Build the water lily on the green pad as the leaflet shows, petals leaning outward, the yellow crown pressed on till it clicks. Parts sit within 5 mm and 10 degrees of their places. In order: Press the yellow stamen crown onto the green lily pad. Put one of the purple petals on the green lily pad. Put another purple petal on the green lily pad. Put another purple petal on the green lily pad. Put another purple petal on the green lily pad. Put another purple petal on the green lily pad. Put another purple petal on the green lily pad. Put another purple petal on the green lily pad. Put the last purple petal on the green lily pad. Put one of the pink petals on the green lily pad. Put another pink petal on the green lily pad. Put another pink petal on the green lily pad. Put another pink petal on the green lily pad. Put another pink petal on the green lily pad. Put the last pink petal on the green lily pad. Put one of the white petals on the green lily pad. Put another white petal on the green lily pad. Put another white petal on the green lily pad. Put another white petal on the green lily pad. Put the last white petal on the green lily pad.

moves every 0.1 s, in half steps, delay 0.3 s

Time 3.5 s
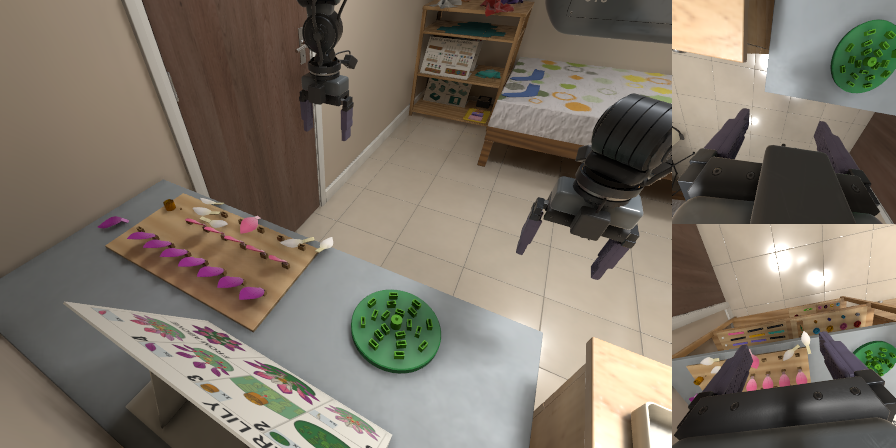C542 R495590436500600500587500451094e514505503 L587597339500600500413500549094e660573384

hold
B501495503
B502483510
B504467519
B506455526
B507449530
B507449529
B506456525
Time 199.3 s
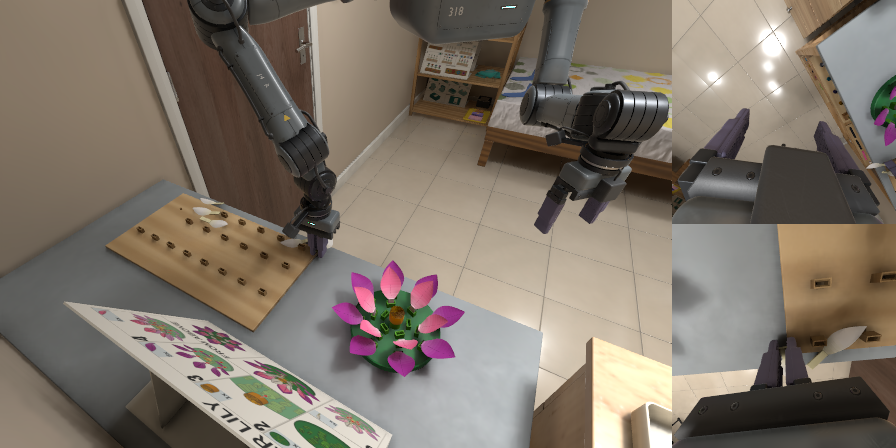C542 R488648392498600500408498540012e449526425 L611607371500600500404500474094e630583454

R408484502505430503500
R390496502507418503500
R384500503507412503500
R384500503506412501500
R384500503508412500500
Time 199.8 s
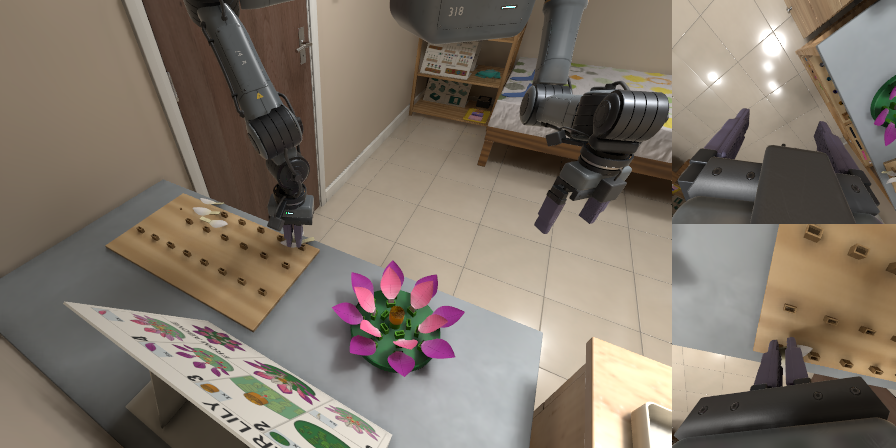C542 R471640392496600501400496496012e444519434 L611607371500600500404500474094e630583454

R388500502509414502500
R402498501508426500500
R418502502506438501500
R443508500504454501500
R466514502504472499500
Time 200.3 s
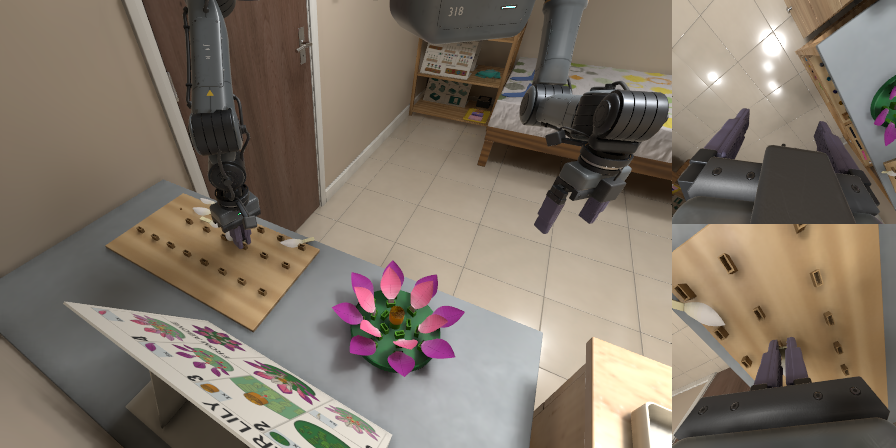C542 R440640392492600504434498425012e441516440 L611607371500600500404500474094e630583454

R484514502502488500500
R496510499
R500506500
R500504500
hold
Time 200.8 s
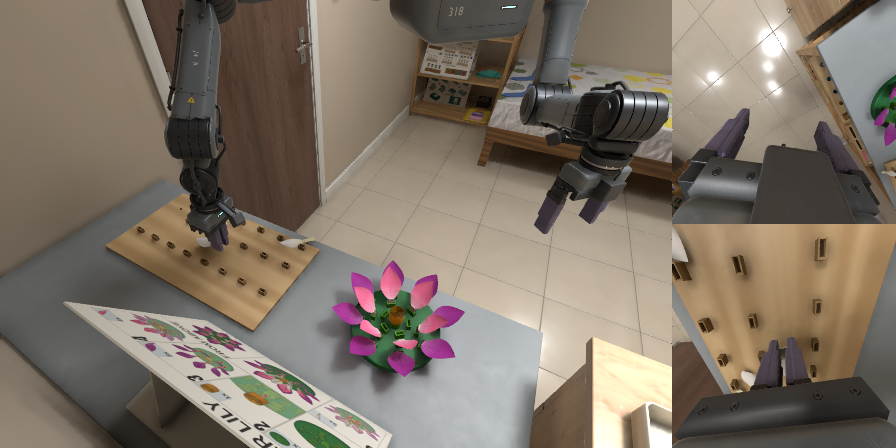C542 R428642392491599505459501409012e442517438 L611607371500600500404500474094e630583454

hold
hold
R500508500500498500500
R500516500
R502518500
R502516500
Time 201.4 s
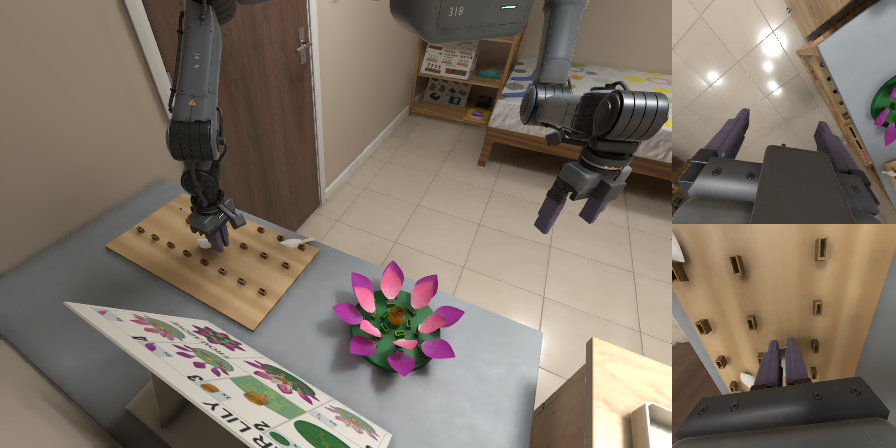C542 R428643392491599505459501409012e442518438 L611607371500600500404500474094e630583454

R500510500
hold
hold
hold
R500500500500500500513
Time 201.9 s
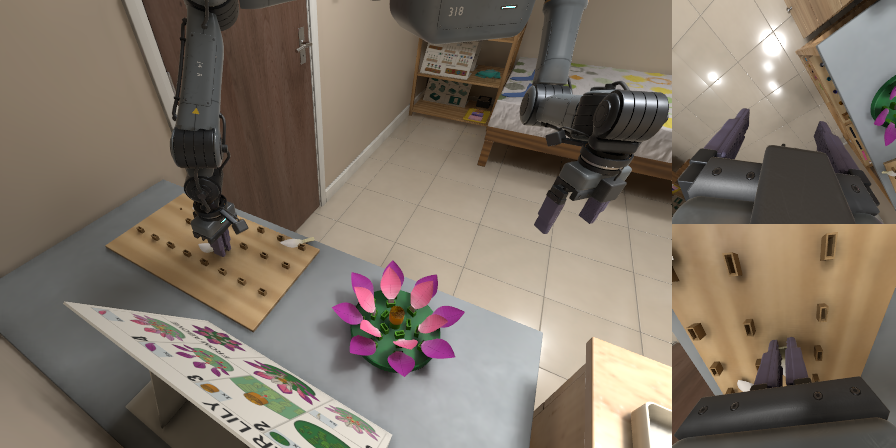C542 R429647392491599505460501408012e443520436 L611607371500600500404500474094e630583454

hold
hold
hold
hold
hold
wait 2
